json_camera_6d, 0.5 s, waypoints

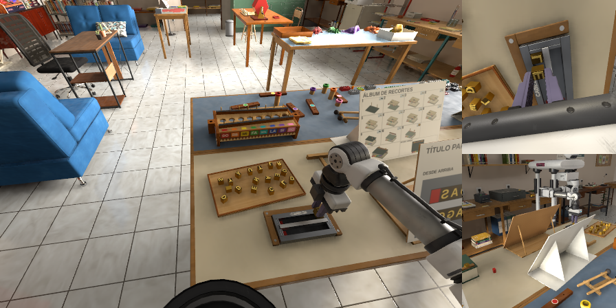R 269 170 600, 0 72 69, 15 68 -72, 20. Base. Head -8 43. Camera 600, 0 -73 -69
{"arm": {"position": [0.269, 0.170, 0.600], "rotation": [0.989, -0.107, 0.106, 0.151, 0.681, -0.717], "gripper": 0.020}, "base": [0.000, 0.000, 0.000], "head": [-0.141, 0.755]}

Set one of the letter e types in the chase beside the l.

{"arm": {"position": [0.268, 0.175, 0.606], "rotation": [0.989, -0.107, 0.104, 0.149, 0.681, -0.717], "gripper": 0.000}, "base": [0.000, 0.000, 0.000], "head": [-0.140, 0.755]}
